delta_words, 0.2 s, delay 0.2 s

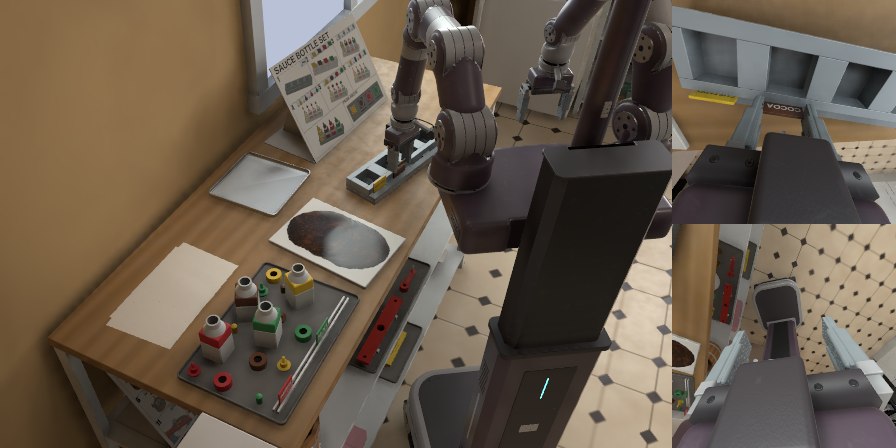R 516 903 1376, 0 100 0, 99 0 12, 94. L 181 1102 1436, 0 100 0, 67 1 74, 51. Base. Camera 1165, 0 68 73, 100 0 0

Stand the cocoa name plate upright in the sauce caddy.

R right 0 tipaway 0 L down 8 tipaway 0 close 10 B500500500
